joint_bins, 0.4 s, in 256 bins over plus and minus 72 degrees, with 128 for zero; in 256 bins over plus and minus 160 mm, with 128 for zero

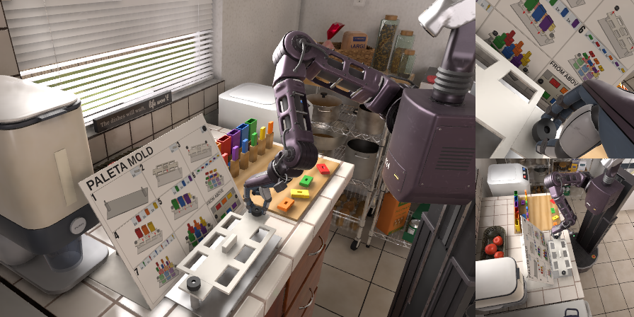R joints 116 5 -131 121 69 -73 147, 436 -17 87, 0 1 -100, 87 -49 -1, 18, tips 12 16 104, 22 48 106, 6 45 105, -8 33 49, -18 33 45. Torso joints 728. Base. Camera 473 739 643, 2 -88 -48, -100 -4 3

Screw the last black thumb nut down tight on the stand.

130 129 129 129 130 127 127 11 129 127 129 128 127 127 128 127 127 128 129 127 127 130 126 128 128 128 128
